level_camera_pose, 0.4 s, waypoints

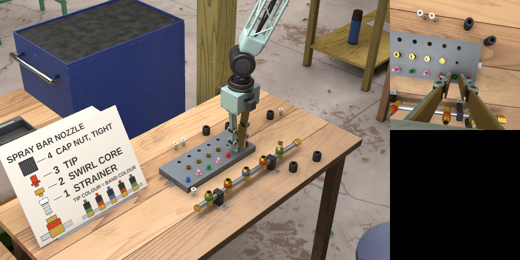R 160 1185 1633, 1 100 0, 72 -1 69, 26. Base. Camera 1248, 0 57 82, 100 0 0
R540796658501600500572499569026 B500500500

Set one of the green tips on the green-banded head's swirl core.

R540798658500600500572500569026
